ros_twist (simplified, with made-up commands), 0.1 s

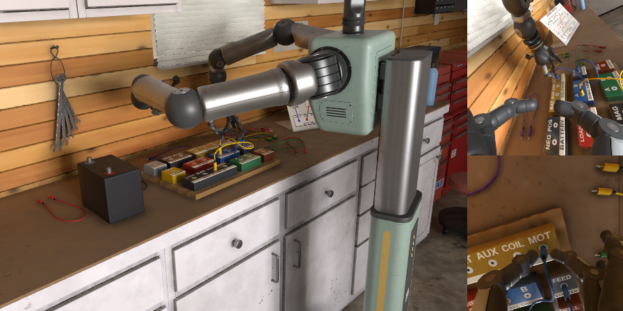R 655 -224 100, -2 -4 -100, -44 -90 5, 15, tips 0 -19 144, 23 81 144, 0 15 146, -23 81 144. L 633 75 278, 9 -94 -32, -85 9 -51, 20, tips 0 20 129, 23 -103 129, 0 -18 131, -23 -102 129. Base. Camera -343 1382 658, 48 -81 -33, -87 -50 -2

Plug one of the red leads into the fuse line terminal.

right_twist: {linear: {x: 0.065, y: -0.037, z: 0.125}, angular: {x: 0.00, y: 0.00, z: 0.00}}
right_gripper: {position: 0.025}
right_thumb: {thumb_x: 0.000, thumb_y: 0.015, thumb_z: 0.006}
right_index: {index_x: 0.000, index_y: 0.049, index_z: -0.034}
right_middle: {middle_x: 0.000, middle_y: 0.000, middle_z: 0.000}
right_ring: {ring_x: 0.000, ring_y: 0.000, ring_z: 0.000}
left_twist: {linear: {x: -0.001, y: -0.003, z: 0.001}, angular: {x: 0.00, y: 0.00, z: 0.00}}
left_gripper: {position: 0.020}
left_thumb: {thumb_x: 0.000, thumb_y: 0.000, thumb_z: 0.000}
left_index: {index_x: 0.000, index_y: 0.000, index_z: 0.000}
left_middle: {middle_x: 0.000, middle_y: 0.000, middle_z: 0.000}
left_ring: {ring_x: 0.000, ring_y: 0.000, ring_z: 0.000}
cmd_vel: {linear: {x: 0.000, y: 0.000}, angular: {z: 0.00}}
